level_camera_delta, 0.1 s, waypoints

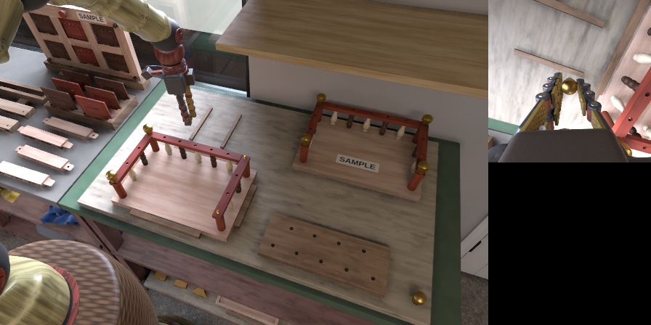R -211 720 782, 3 100 1, 1 1 -100, 25. Camera 1623, -4 77 63, 100 5 0

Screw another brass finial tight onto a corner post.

R512494487499489499490
